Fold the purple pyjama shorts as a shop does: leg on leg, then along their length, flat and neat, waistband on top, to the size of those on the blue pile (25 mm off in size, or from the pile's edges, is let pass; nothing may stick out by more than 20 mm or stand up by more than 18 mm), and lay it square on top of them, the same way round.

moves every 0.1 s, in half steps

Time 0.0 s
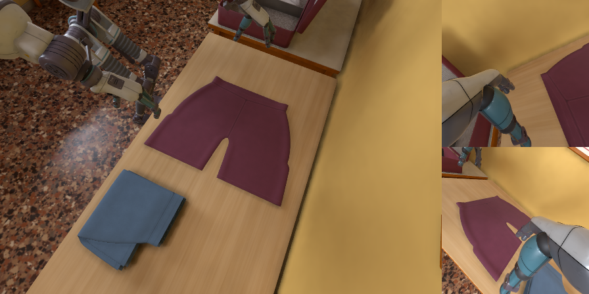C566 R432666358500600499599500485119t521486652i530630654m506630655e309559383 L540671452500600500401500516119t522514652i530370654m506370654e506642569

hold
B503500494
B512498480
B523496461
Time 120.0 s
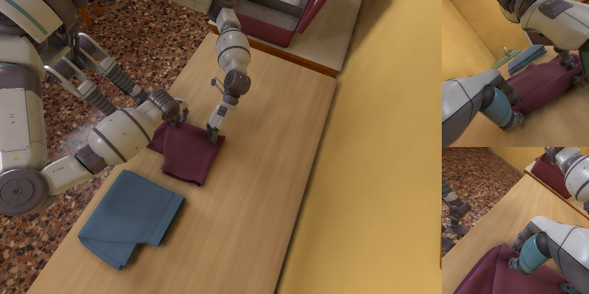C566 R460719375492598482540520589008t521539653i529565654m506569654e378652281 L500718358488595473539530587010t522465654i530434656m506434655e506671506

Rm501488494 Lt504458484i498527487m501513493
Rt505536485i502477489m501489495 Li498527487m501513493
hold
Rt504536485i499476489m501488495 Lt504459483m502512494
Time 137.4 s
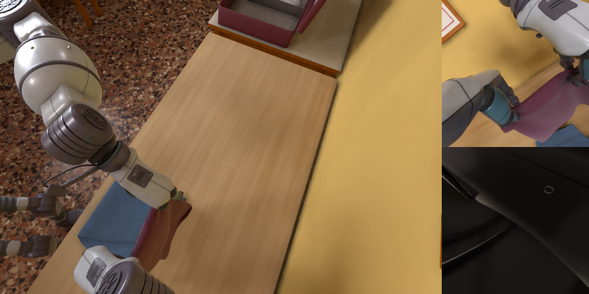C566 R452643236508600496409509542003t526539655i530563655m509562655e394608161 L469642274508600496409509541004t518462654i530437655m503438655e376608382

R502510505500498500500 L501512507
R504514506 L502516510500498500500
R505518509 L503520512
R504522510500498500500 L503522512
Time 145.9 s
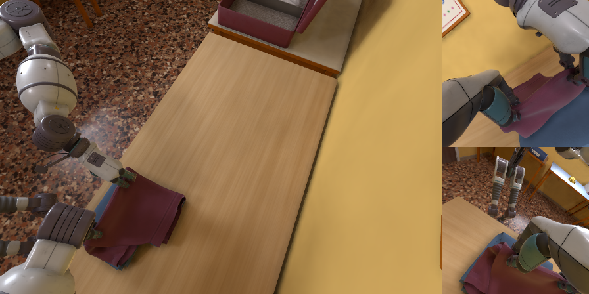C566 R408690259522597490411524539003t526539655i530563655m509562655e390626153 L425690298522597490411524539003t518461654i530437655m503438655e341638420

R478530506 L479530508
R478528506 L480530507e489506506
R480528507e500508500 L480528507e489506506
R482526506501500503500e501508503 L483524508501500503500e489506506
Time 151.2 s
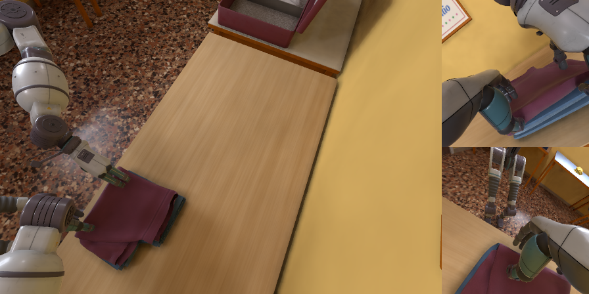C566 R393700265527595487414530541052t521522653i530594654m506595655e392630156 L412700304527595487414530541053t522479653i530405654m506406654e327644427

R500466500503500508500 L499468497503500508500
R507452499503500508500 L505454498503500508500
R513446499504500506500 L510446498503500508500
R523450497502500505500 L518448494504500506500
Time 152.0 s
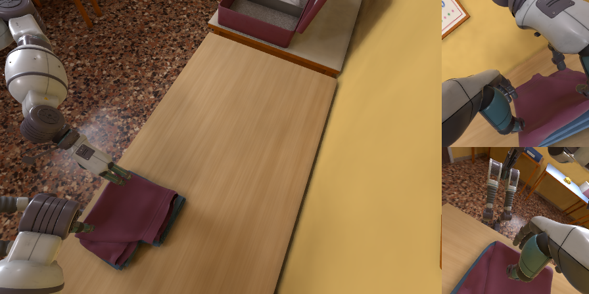C566 R401685264520598491412522542052t521522653i530594654m506595655e391625155 L419686301520597490412523542053t522479653i530405654m506406654e336634424

R561494489 L557490483e539492475
R562496487 L557494483
R561498489 L556498485
R559500490 L555500484
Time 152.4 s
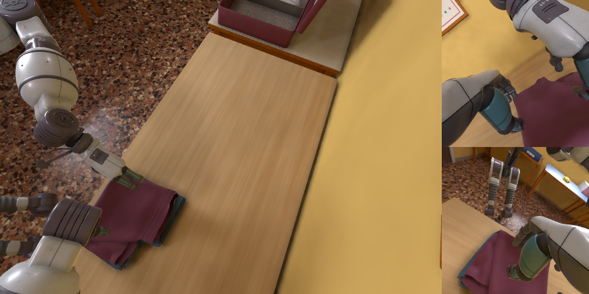C566 R414684261520598491412522542052t521522653i530594654m506595655e392625156 L430684298520597490412522542053t522479653i530405654m506406654e344633418

R557502489499500497500e505494509 L555502484499500497500
R557504489497502497500 L552504485
R557504489 L552506485499500497500
R556508491499500497500 L552508485499500497500e531502474
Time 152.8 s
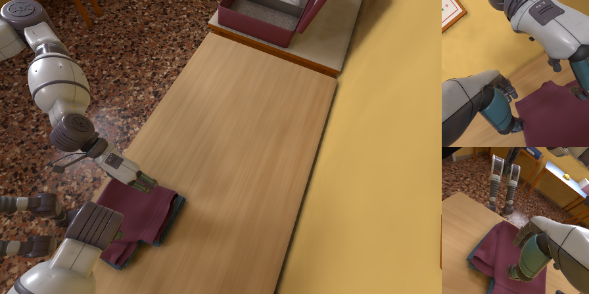C566 R425685259520597490412523542052t521522653i530594654m506595655e393624158 L441685295521597490412523542053t522479653i530405654m506406654e350634413

R556510491500500496500 L553510483
R557510489e510498517 L552510485500500496500
R555510488e507496514 L550510484
R554510490499500497500 L549512486499500497500
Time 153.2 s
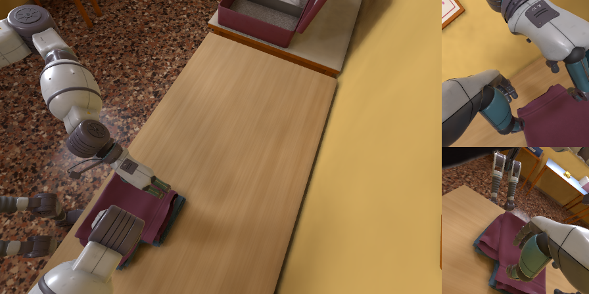C566 R437687257522597490413524542052t521522653i530594654m506595655e395625161 L452687292522597490413525542053t522479653i530405654m506406654e356634408

R552514490497500497500 L548514484
R552518490 L548518484499500497500
R552520490 L547520485
R548522490 L543524486
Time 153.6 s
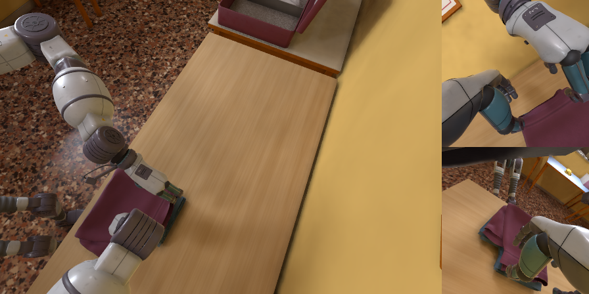C566 R448690255522597489413525542052t521522653i530594654m506595655e397627165 L461690288523597489413525542053t522479653i530405654m506406654e362637402

R543524492e508504517 L539524486e522508474
R535522493 L533522488
R529518493 L528516490
R522514494 L520514493
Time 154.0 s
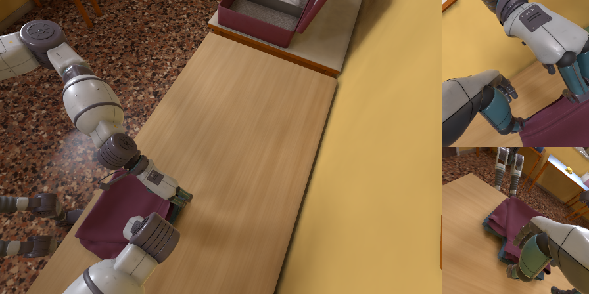C566 R455695253523597488413525542052t521522653i530594654m506595655e399628169 L469695286523597489413526542053t522479653i530405654m506406654e366638397

R514512497 L513510495
R507506499 L507506499
R503502499
hold
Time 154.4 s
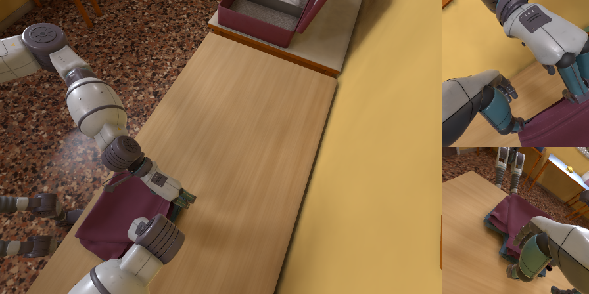C566 R457696253523597488413526542052t521522653i530594654m506595655e399629170 L470696285523597489413526542053t522479653i530405654m506406654e367640395

hold
hold
R500502500 L502502501
R500506500 L505504504
R500510500 L506506507
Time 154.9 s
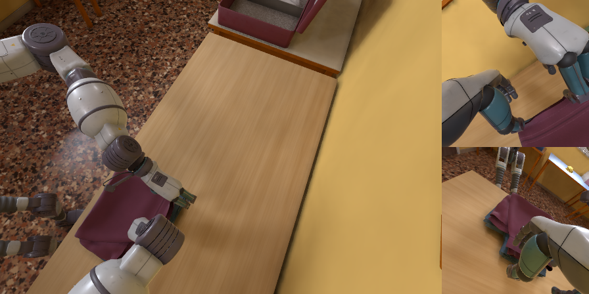C566 R457697252523597488413526542052t521522653i530594654m506595655e399629169 L471697286524597489413526542053t522479653i530405654m506406654e366640395

R500514500 L507510509
R498518499 L504514510
R498520499 L505516509
R500522500 L504518506
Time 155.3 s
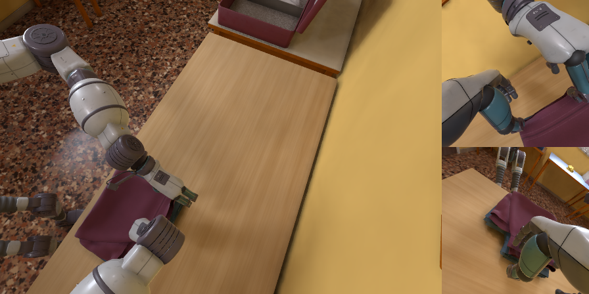C566 R457700252523597488413526542052t521522653i530594654m506595655e399631169 L472699287523597489413526542053t522479653i530405654m506406654e366641396

R500522500 L501520503
R500522500 L500522500
R500518500e501502503 L500520500
R500514500 L500516500
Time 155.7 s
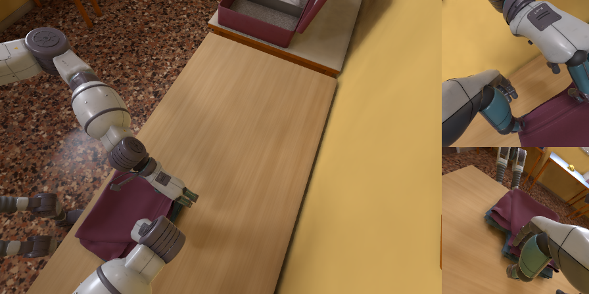C566 R457704252523597488413526542052t521522653i530594654m506594654e399633170 L472704288523597489413526542053t522479653i530405654m506406654e366643395

R500512500 L500514500
R501514498 L500514500t499500500
R503514499 L502512501
Ri500502501
R503514499m500502501
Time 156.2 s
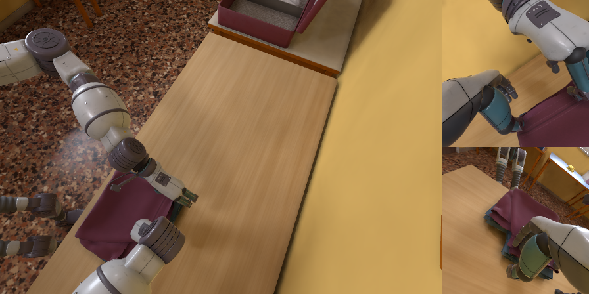C566 R457705253523597489413525542050t521522653i530592654m506592654e399633170 L472705288523597489413526542051t521477653i530405654m506406654e366644395

Ri500503501m500503501
Ri500504501 Lt500502501
Rm500504501
R505510498i500505501
R504506500m499505501 L504504500
R503502499i500506500 L504502500t500503500
R503500499i500505500 L502502501
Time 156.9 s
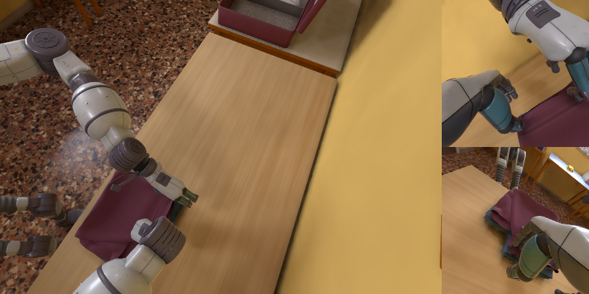C566 R457704252522597489413525542052t521522653i530593655m505594654e399633170 L472704288523597489413525542052t521478654i530405654m506406654e366644395

Rm500503501 L502502501
hold
R503502499 L504502500e503494497
R504502500 L507502499
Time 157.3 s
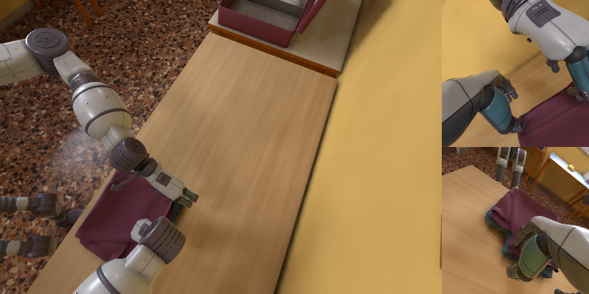C566 R457704252523597488413526542054t521522653i530596655m505596655e399633170 L472704288523597489413526542053t522479653i530405654m506406654e366644395

R507502499 L508502497
R507504499m501500500 L508504497
R507504499i500500501 L510502498
R508504497m500498500 L512502497
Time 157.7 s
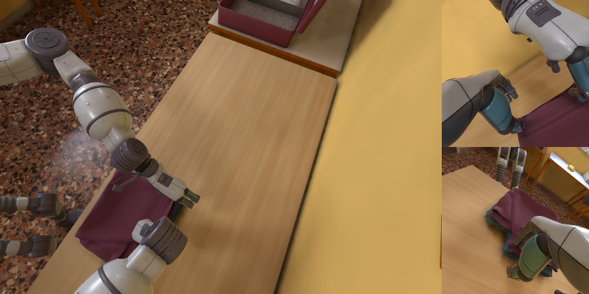C566 R458704252523597489413526542055t521522653i530598655m506597655e399633170 L474704287523597489413526542054t521480653i530405654m506406654e367643394

R510504498i500498500 L510502496t499499500
R510504498i500497500m500498500 L510502496
R507504499i500496500 L510502498
R507504499501500498500i500497500m500498500 L507502499t500498500
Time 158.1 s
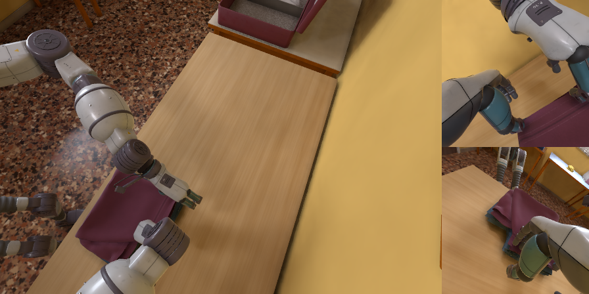C566 R459704252523597489413525542054t521522653i530596655m506595655e399633171 L476704286523597489413526542054t521480653i530405654m506406654e368643393

R507504499i500497499 L505502498
R505504498 L505500498
Ri499498499m500500499 Lt500498500
R503502499
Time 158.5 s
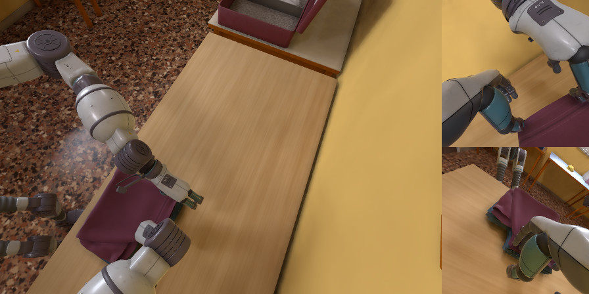C566 R460704251523597489413525542052t521522653i530594654m506594655e399633171 L476704286523597489413526542053t521479653i530405654m506406654e368643392

hold
Lt501499500
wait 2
R500494500 L500492500
R500486500m500501501 L500482500
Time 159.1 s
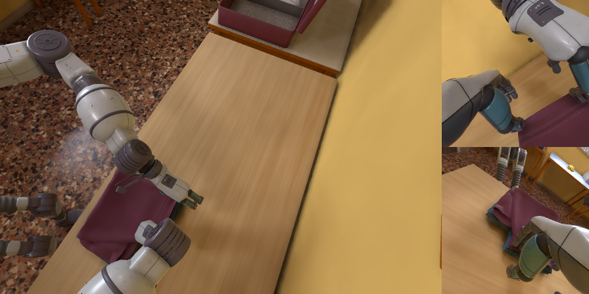C566 R460703251523597489413526542052t521522653i529593654m506594654e399633171 L476703286523597489413526542052t521478653i530405654m506406654e368643392

R500476500i501500501 L500470500
R500470500e501480498 L497464501501500503500t500501500
R491466501 L482460507502500505500
R483466504499500502500i500501500m500499500 L466462509503500508500e492464518
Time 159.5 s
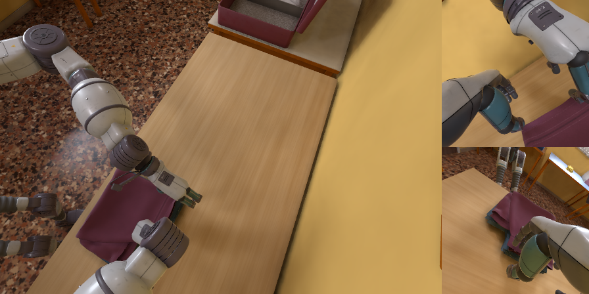C566 R459698251523597489413526542052t521522653i530594655m506595655e399629170 L474696287521597490413524542052t522478653i530405654m506406654e368639393

R486478503 L470476509e490474518
R495488502
hold
hold
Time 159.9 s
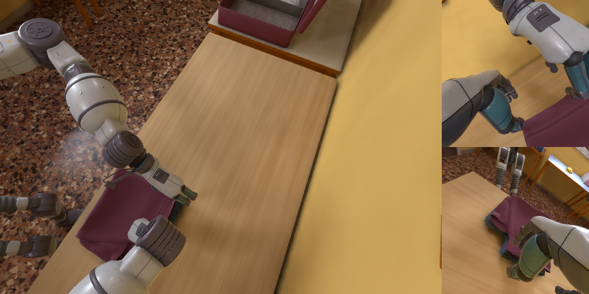C566 R458695252523597489413525542052t521522653i530595655m506594655e399628170 L471694288520598490412522542052t522478653i530405654m506406654e367636395

hold
hold
hold
L498498499
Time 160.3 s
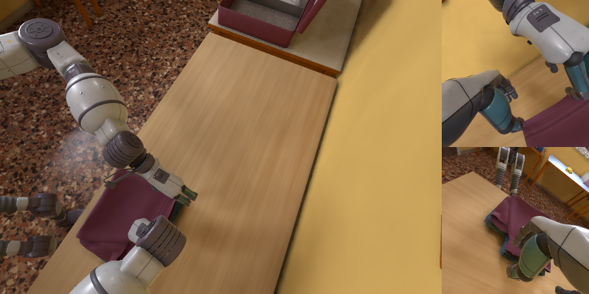C566 R458695252523597489413525542052t521522653i530595655m506594655e399628170 L471694288520598490412522542052t522478653i530405654m506406654e367636395

R500500500
L500498500
hold
hold
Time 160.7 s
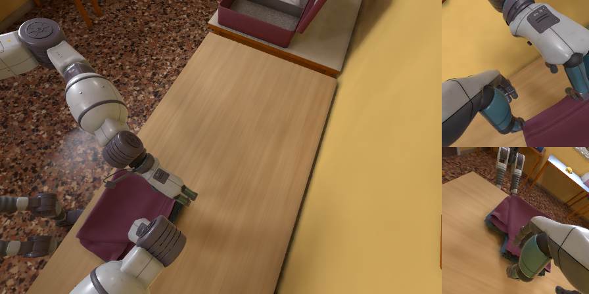C566 R458695252523597489413525542052t521522653i530595655m506594655e399628170 L471694288520598490412522542052t522478653i530405654m506406654e367636395

hold
R495500496 L496500500
R491498492 L490498502
R484496487 L482496501501500503500
R477494482502498501500 L475494502
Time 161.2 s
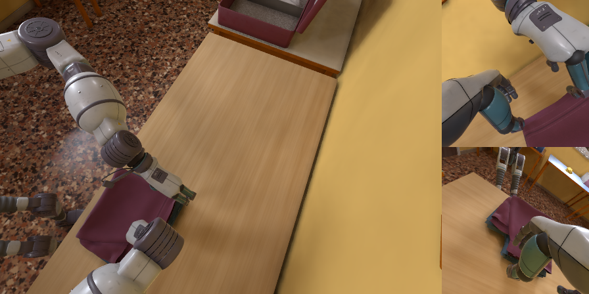C566 R456695250523597489413525542052t521522653i530595655m506594655e398628167 L469694288519598491412521542052t522478653i530405654m506406654e366635396

R471496477501498503500 L469494502503500503500
R467498471 L468494504503500503500
R466498473501500503500 L464492502502500505500
R466498473501500503500e479496463 L464492504502500505500e493484512
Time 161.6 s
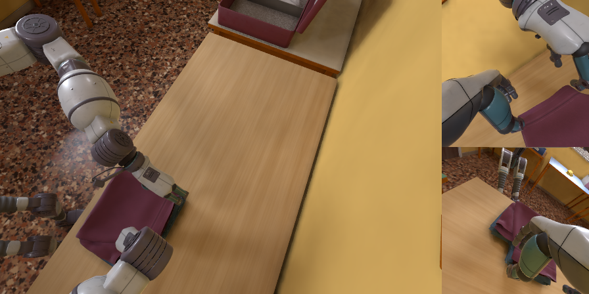C566 R450694245522597490412524542052t521522653i530595655m506594655e394629160 L463692289517598492412519543052t522478653i530405654m506406654e364634399

R463500474503500503500e479494463 L462492503502500505500
R462500473501498503500 L464494504502500505500
R458504471500498504500 L464496504502500505500
R455508472 L462496501502500505500
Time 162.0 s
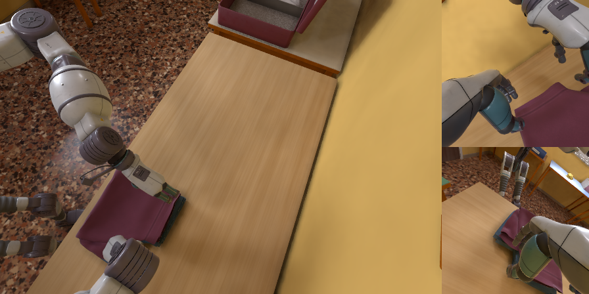C566 R442694240521597491412523541052t521522653i530595655m506594655e390628152 L455691289514599494411515543052t522478653i530405654m506406654e362632402

R453510472500500504500 L464496502502500505500
R456512475503500503500 L462496501502500505500
R463514480503500503500 L462496503503500508500
R471518486e484502480 L462498503503500508500e494486508
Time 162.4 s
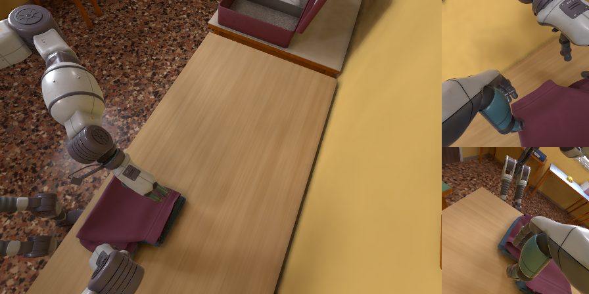C566 R433697235519598492411520541052t521522653i530595655m506594655e384630145 L447690290511599495410512543052t522478653i530405654m506406654e360631404

R482520492 L464498502504500506500e495482507
R490524493499500502500 L464498502504498506500
R495528496 L464496502503498508500
R498530499 L464498502501500507500
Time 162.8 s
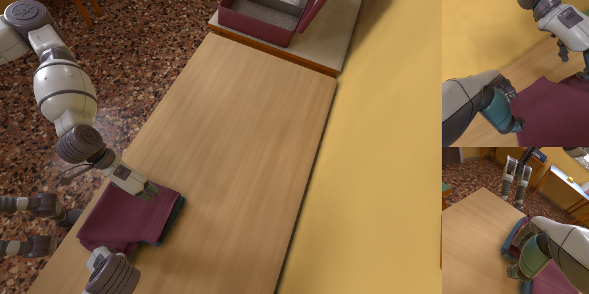C566 R430701233518598492411520541052t521522653i530595655m506594655e383631143 L440690291506600497410507542052t522478653i530405654m506406654e358629406

R500524500 L462498501501500507500
R500518500 L464498502502500505500
R500510500 L478498501502500505500
hold
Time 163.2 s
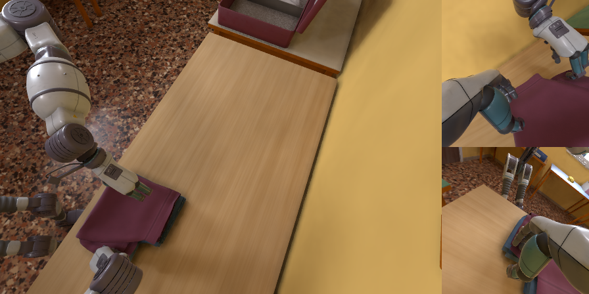C566 R430705234518598492411519541052t521522653i530594655m506594655e383633144 L433689291503600499409503542052t522478653i530405654m506406654e357628408

Rm500501500
hold
L500500500
hold
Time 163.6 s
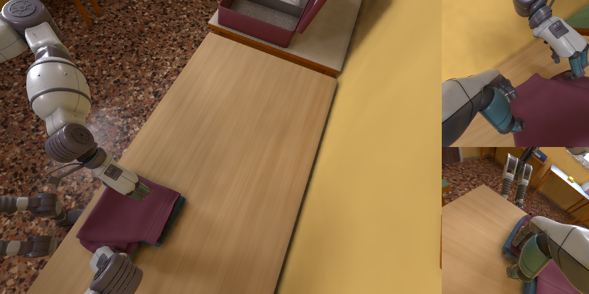C566 R430705234518598492411519541052t521522653i530594655m506594654e383633144 L433689291502600499409502542052t522478653i530405654m506406654e357628407

R501500498500500500500i500500499 L497500501
R501494498 L487500501502500501500
R500484500 L473500502503500503500
R499472502m500501500 L462498501504500506500e496486505
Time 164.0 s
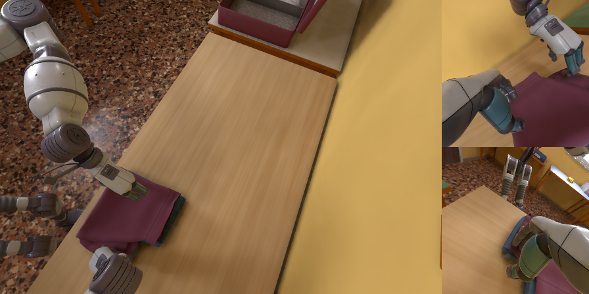C566 R430703233517598492411519541052t521522653i530594654m506594655e383633143 L429689291501600500409501542052t522478653i530405654m506406654e356628408

R497464503 L462498501503500508500
R489460506i500500501 L462498501
R477458512e499480497 L462500501502500505500
R467462521m500499500e502478501 L462500503504498506500
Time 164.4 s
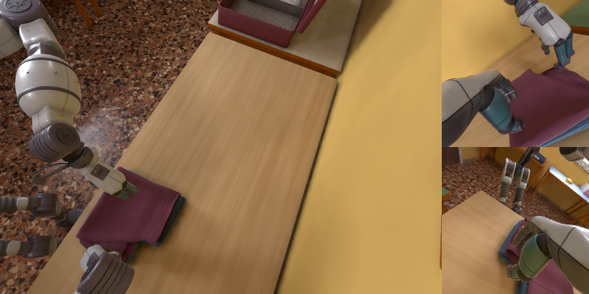C566 R427695235518598492411519541053t521522653i530594655m506595654e383630143 L421689292497600502409497542052t522478653i530405654m506406654e355626410

R460466529 L462500503503498508500
R454478531 L464502504501500507500
R454482531 L464500502502500505500
R454488532 L464500504504500506500
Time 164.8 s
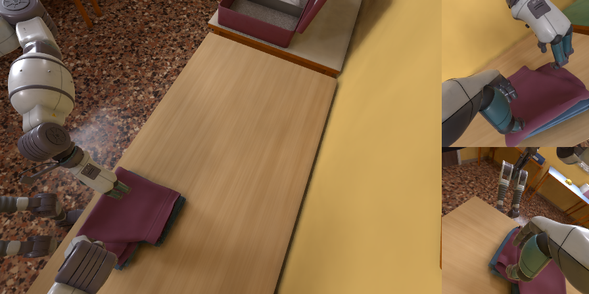C566 R418690241518598492411520541052t521522653i530594655m506594654e383627143 L413689293493600503409492541052t522478653i530405654m506406654e354626411

R455490535 L462500501504500506500e496488505
R455492535 L464500502502500505500
R455494535 L462500503502500505500
R455498533 L464502504501500507500
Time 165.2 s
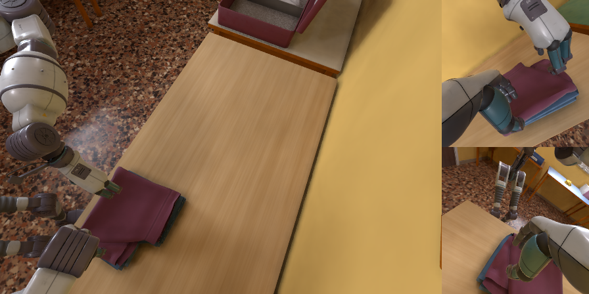C566 R409689248518598492411520541052t521522653i530594655m506594654e384627144 L406689293490599505410488541052t522478653i530405654m506406654e352624412

R459498530e507498509 L466502503502500505500
R465500526e507496509 L472502504502500505500
R472500521e507496509 L478502501
R478502517 L482502501501500503500
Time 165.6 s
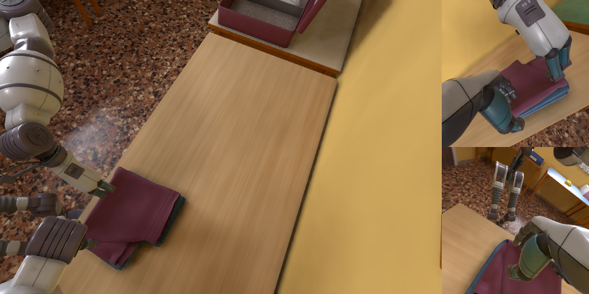C566 R402689254518598492411520541052t521522653i530594655m506594654e386627147 L400689294487599506410486541052t522478653i530405654m506406654e351624413

R485502511 L487500501501500503500
hold
R497502501
R500500500
hold
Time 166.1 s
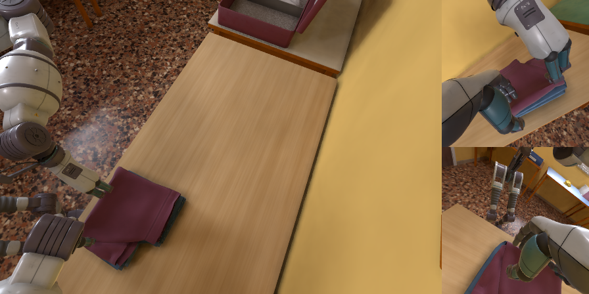C566 R401689255518598492411519541052t521522653i530594655m506594654e386627147 L399689294486599506410485541052t522478653i530405654m506406654e351624413

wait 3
L500502500
R503502499
hold
hold
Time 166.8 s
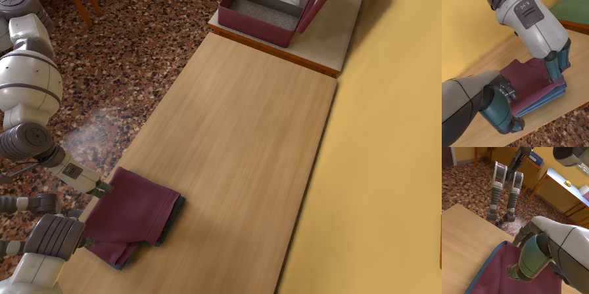C566 R401689255518598492411519541052t521522653i530594655m506594654e386627147 L399689294486599506410485541052t522478653i530405654m506406654e351624413

hold
R497502501 L498504499
R493508501 L494508498
R490514502 L489514495
R490518502 L486516496
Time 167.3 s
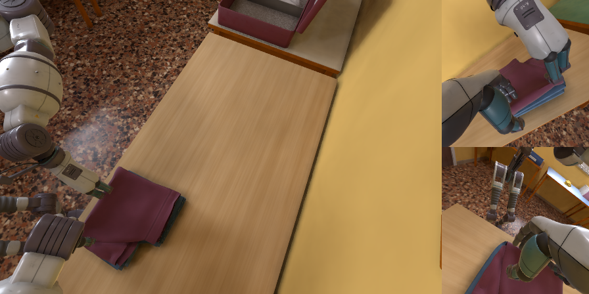C566 R400691255518598492411519541052t521522653i530594655m506594654e386628147 L398691294486599506410484541052t522478653i530405654m506406654e351625413

R490524502 L486522496
R493528501 L488526497e501510498
R495532502 L492532499e501512498
R497532501 L496532498e501514498
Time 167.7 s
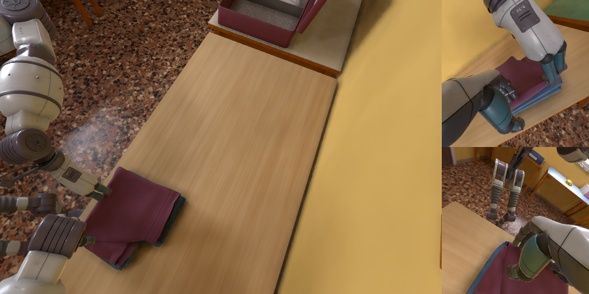C566 R399696255518598492411519541052t521522653i530594655m506594654e386631147 L396696293486599506410485541052t522478653i530405654m506406654e351627413

R497532501 L498532499
R497528501 L500528500
R497524501 L497526501
R500520500e501504503 L497524501
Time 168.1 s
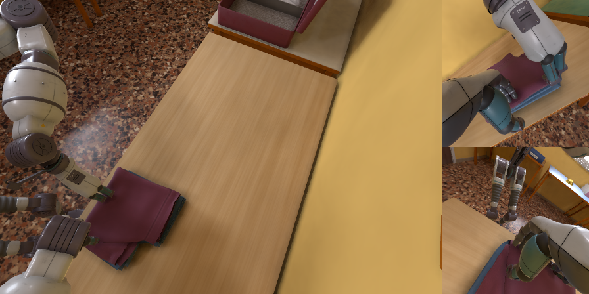C566 R398701255517598492411519541052t521522653i530594655m506594654e386633147 L395701293486599506410484541052t522478653i530405654m506406654e351631413

R500516500e501502503 L500518500
R500512500m500501500e500502500 L502514501
R500508500e500502500
hold
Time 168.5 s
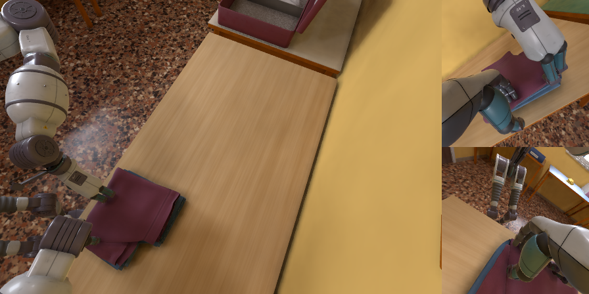C566 R398704255517598492411519541051t521522653i530594655m506593654e386634148 L395704293486599506410485541052t522478653i530406654m506406654e351633413

R503504499m500502501 Lm500499501
Ri500501499 Li501500501
Rm500503501
hold
Li500499500m500498500
Rm500503501
Ri500500501 Li500498500
Rm500503502
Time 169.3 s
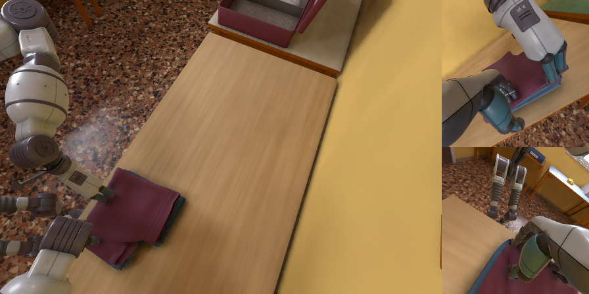C566 R398704255517598492411519541052t521522653i530595654m506594654e386634147 L395704293486599506410485541052t522478653i530406655m506406654e351633413

hold
hold
hold
L500504500i500498500
hold
Lm499498501
Rm499502501
hold
Li500499500
hold
Rm500502500
Lm500499500
Ri500499499 Li500499500
Lm501499500
hold
hold
hold
Ri500500501m501502501
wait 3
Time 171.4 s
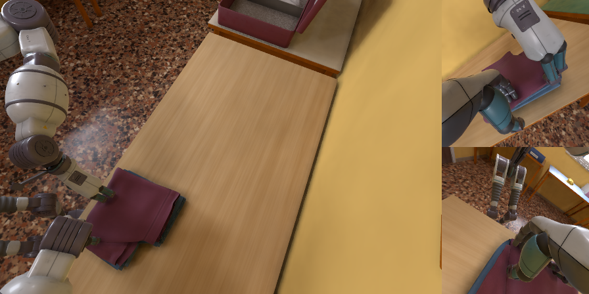C566 R398704255517598492411519541052t521522653i530594655m506595654e386634147 L395704293486599506410485541052t522478653i530406654m506406655e351633413

Ri500501500
Lm499499501
Rm499502502
hold
Rm499501501
hold
Lm500499500
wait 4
Rm500502501 Lm501499500
Li500499501
Rm501502500
hold
hold
hold
Lm499499500
Li500498500
Rm499501501
Ri499500499
hold
Li501499500
